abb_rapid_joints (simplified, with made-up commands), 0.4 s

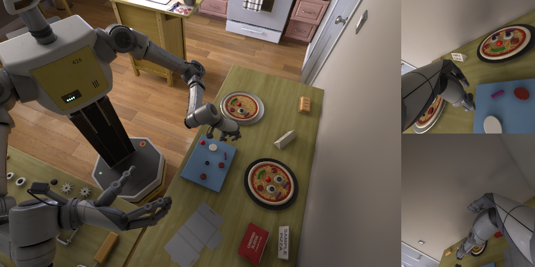R joints 56 40 -21 83 -84 46 -128, 709 -39 1344, -10 98 -17, 99 10 2, 104, tips 9 -10 133, 25 112 135, 7 113 135, -11 113 131. L joints 24 48 -33 110 14 -102 89, 609 407 929, 1 2 -100, -61 -79 -2, 8, tips 17 -33 122, 18 -68 124, 7 -47 81, -11 -44 71. Torso joints 801. Camera 917 -65 1831, -40 37 -84, 67 74 0
T_ROB_R: MoveAbsJ [56.2,39.9,-21.0,83.3,-84.0,45.8,-128.1], v10, fine, tool0;
T_ROB_R: g_MoveTo 103.7;
T_ROB_R: Set_thumb [8.8,-9.9,133.1];
T_ROB_R: Set_index [24.9,112.2,134.9];
T_ROB_R: Set_middle [6.5,112.7,135.3];
T_ROB_R: Set_ring [-11.4,113.1,131.4];
T_ROB_L: MoveAbsJ [23.7,47.6,-32.7,110.5,14.4,-101.5,89.5], v10, fine, tool0;
T_ROB_L: g_MoveTo 8.4;
T_ROB_L: Set_thumb [16.8,-33.3,122.3];
T_ROB_L: Set_index [18.3,-68.4,123.8];
T_ROB_L: Set_middle [7.1,-47.3,80.7];
T_ROB_L: Set_ring [-10.6,-43.6,71.4];
Set_torso [800.9];

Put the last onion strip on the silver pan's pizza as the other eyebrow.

T_ROB_R: MoveAbsJ [56.2,39.9,-21.0,83.4,-84.0,45.8,-128.0], v10, fine, tool0;
T_ROB_L: MoveAbsJ [27.6,42.2,-37.7,104.7,11.6,-99.4,89.8], v200, fine, tool0;
T_ROB_L: g_MoveTo 8.1;
T_ROB_L: Set_thumb [16.6,-33.1,122.4];
T_ROB_L: Set_index [18.2,-67.8,123.9];
T_ROB_L: Set_middle [7.1,-47.3,80.8];
T_ROB_L: Set_ring [-10.6,-43.6,71.9];
